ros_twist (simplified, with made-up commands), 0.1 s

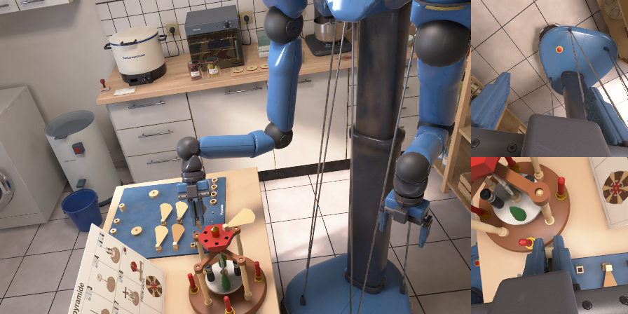R 505 -273 181, 41 37 -83, 69 -73 2, 12. L 220 235 175, 0 0 -100, 0 -100 0, 94. Base. Camera 1005 470 1008, -56 -60 -57, -65 75 -14

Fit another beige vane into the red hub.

right_twist: {linear: {x: 0.008, y: 0.133, z: 0.188}, angular: {x: -0.03, y: -0.04, z: 0.07}}
right_gripper: {position: 0.000}
left_twist: {linear: {x: 0.000, y: 0.000, z: 0.000}, angular: {x: 0.00, y: 0.00, z: 0.00}}
left_gripper: {position: 0.094}
cmd_vel: {linear: {x: 0.000, y: 0.000}, angular: {z: 0.00}}
